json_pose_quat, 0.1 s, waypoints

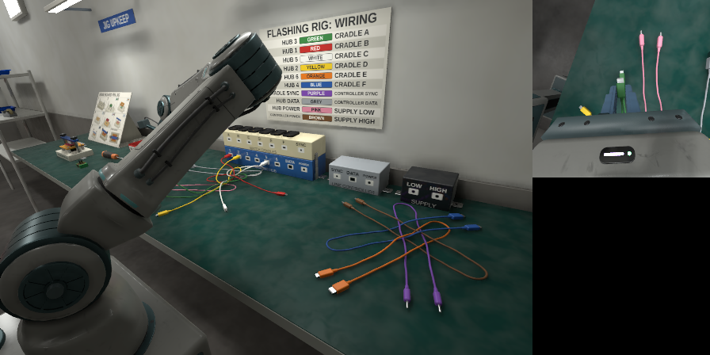R 398 350 69, -19 38 -91, 89 45 1, 15. Base. Camera 22 -413 382, 68 61 -40, 64 -77 -9
{"arm": {"position": [0.398, 0.350, 0.069], "rotation": [0.183, -0.511, -0.831, -0.117], "gripper": 0.015}, "base": [0.000, 0.000, 0.000]}

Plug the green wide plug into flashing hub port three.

{"arm": {"position": [0.448, 0.340, 0.072], "rotation": [0.154, -0.682, -0.699, -0.153], "gripper": 0.000}, "base": [0.001, 0.000, 0.000]}
